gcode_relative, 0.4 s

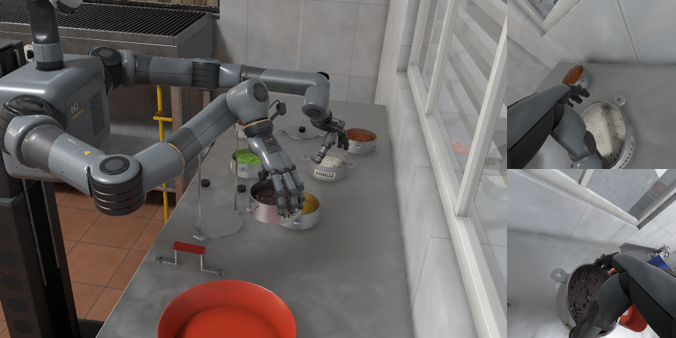R 623 -142 187, -2 3 -100, 65 -76 -3, 96, tips 17 -13 121, 30 114 118, 6 117 119, -18 112 119. L 759 325 66, -2 -1 -100, -52 -85 2, 96, tips 17 26 116, 31 -120 115, 6 -120 117, -19 -120 113. Base. Camera 676 -1104 764, -10 87 -47, 99 13 3

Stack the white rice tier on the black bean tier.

T1 G91 G1 X-50.2 Y43.6 Z69.4 A-0.1 B0.0 C5.0 S96.0
T1 M100 (thumb) -0.7 -0.9 0.1
T1 M100 (ring) 0.0 0.5 -1.1
